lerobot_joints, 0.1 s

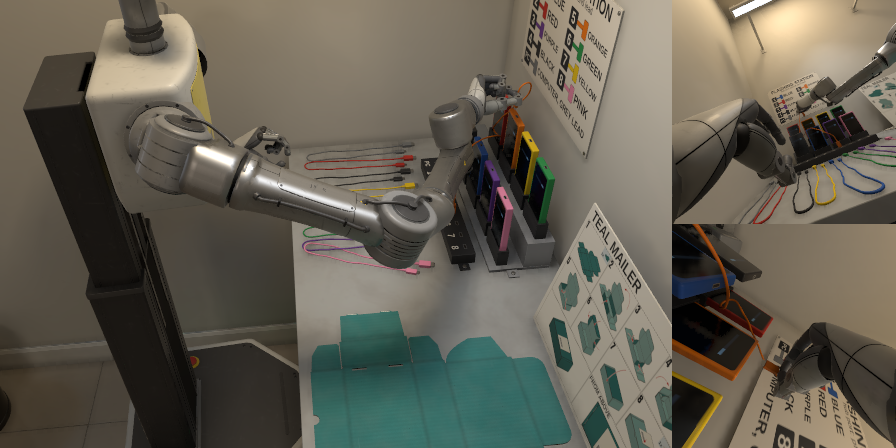R joints 64 28 -70 78 -39 -20 23, 804 86 296, 100 8 -4, -8 100 3, 0, tips 19 45 122, 20 59 123, 7 49 68, -11 47 60. L joints -56 19 -20 129 -2 29 13, 283 237 93, 84 -31 -45, -48 -2 -88, 8, tips 17 -33 122, 18 -69 123, 7 -47 80, -11 -44 71. Torso joints 802. Base. Camera 237 -1119 1025, 9 75 -65, 99 -15 -4
{"right_j1.pos": 63.5, "right_j2.pos": 28.4, "right_j3.pos": -70.1, "right_j4.pos": 78.2, "right_j5.pos": -39.3, "right_j6.pos": -20.1, "right_j7.pos": 23.2, "right_grip.pos": 0, "right_thumb_x.pos": 18.8, "right_thumb_y.pos": 45.5, "right_thumb_z.pos": 122.0, "right_index_x.pos": 19.7, "right_index_y.pos": 58.7, "right_index_z.pos": 122.8, "right_middle_x.pos": 7.2, "right_middle_y.pos": 49.2, "right_middle_z.pos": 67.6, "right_ring_x.pos": -11.2, "right_ring_y.pos": 47.1, "right_ring_z.pos": 60.1, "left_j1.pos": -55.6, "left_j2.pos": 19.4, "left_j3.pos": -19.6, "left_j4.pos": 129.1, "left_j5.pos": -2.0, "left_j6.pos": 29.1, "left_j7.pos": 13.4, "left_grip.pos": 8, "left_thumb_x.pos": 16.8, "left_thumb_y.pos": -33.1, "left_thumb_z.pos": 122.1, "left_index_x.pos": 18.1, "left_index_y.pos": -68.6, "left_index_z.pos": 123.3, "left_middle_x.pos": 6.8, "left_middle_y.pos": -46.8, "left_middle_z.pos": 80.1, "left_ring_x.pos": -10.6, "left_ring_y.pos": -43.5, "left_ring_z.pos": 71.4, "t1.pos": 802.0, "forward.pos": 0.0, "left.pos": 0.0, "turn_left.pos": 0.0}

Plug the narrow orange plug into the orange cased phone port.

{"right_j1.pos": 63.2, "right_j2.pos": 26.9, "right_j3.pos": -70.6, "right_j4.pos": 76.6, "right_j5.pos": -39.2, "right_j6.pos": -22.6, "right_j7.pos": 22.8, "right_grip.pos": 0, "right_thumb_x.pos": 22.8, "right_thumb_y.pos": 78.0, "right_thumb_z.pos": 100.7, "right_index_x.pos": 26.6, "right_index_y.pos": 27.6, "right_index_z.pos": 97.8, "right_middle_x.pos": 7.2, "right_middle_y.pos": 49.2, "right_middle_z.pos": 67.5, "right_ring_x.pos": -11.2, "right_ring_y.pos": 47.1, "right_ring_z.pos": 60.0, "left_j1.pos": -55.6, "left_j2.pos": 19.4, "left_j3.pos": -19.6, "left_j4.pos": 129.0, "left_j5.pos": -2.0, "left_j6.pos": 29.1, "left_j7.pos": 13.4, "left_grip.pos": 8, "left_thumb_x.pos": 17.4, "left_thumb_y.pos": -32.8, "left_thumb_z.pos": 122.2, "left_index_x.pos": 17.5, "left_index_y.pos": -68.7, "left_index_z.pos": 123.2, "left_middle_x.pos": 6.8, "left_middle_y.pos": -46.9, "left_middle_z.pos": 80.8, "left_ring_x.pos": -10.6, "left_ring_y.pos": -43.5, "left_ring_z.pos": 70.8, "t1.pos": 802.0, "forward.pos": 0.0, "left.pos": 0.0, "turn_left.pos": 0.0}
